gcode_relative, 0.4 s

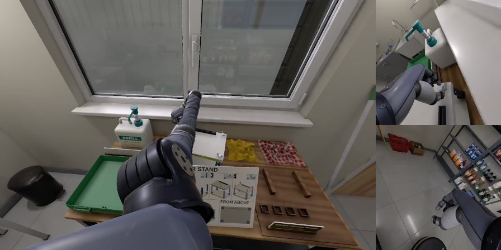R 587 -105 308, 0 -1 -100, 13 -99 1, 7, tips 15 31 125, 16 62 125, 6 44 75, -9 41 66, -21 39 59. L 238 791 228, 0 1 -100, 98 -21 0, 7, tips 15 -31 125, 16 -62 125, 6 -44 74, -10 -41 66, -22 -39 60. Base. Head 72 39. Camera 75 82 796, 24 74 -63, 95 -31 0

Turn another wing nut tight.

T1 G91 G1 X0.0 Y0.0 Z0.0 A0.0 B0.0 C0.0 S6.8
T2 G91 G1 X0.6 Y0.8 Z-4.4 A0.1 B-0.1 C10.1 S6.9
